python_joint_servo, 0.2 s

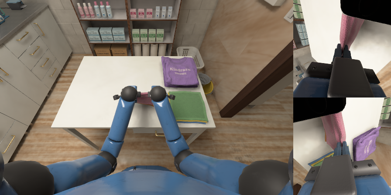R joints -24 12 111 -14 -90 -70, 571 -54 945, 58 -1 -81, 81 0 58, 7. L joints -21 10 113 -12 -90 -73, 572 78 944, 58 0 -81, -81 0 -58, 10. Torso joints 667. Base. Head 0 55. Camera 103 0 1582, 57 0 -82, 0 -100 0
right.servo_j([-0.423, 0.205, 1.946, -0.246, -1.575, -1.223])
right.gripper.move(0.007)
left.servo_j([-0.363, 0.182, 1.976, -0.205, -1.568, -1.269])
left.gripper.move(0.010)
torso.move(0.667)
base.move(0.000, 0.000, 0.000)
head.move(-0.002, 0.960)

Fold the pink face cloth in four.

right.servo_j([-0.425, 0.232, 1.872, -0.254, -1.512, -1.209])
right.gripper.move(0.006)
left.servo_j([-0.334, 0.197, 1.922, -0.194, -1.511, -1.286])
left.gripper.move(0.005)
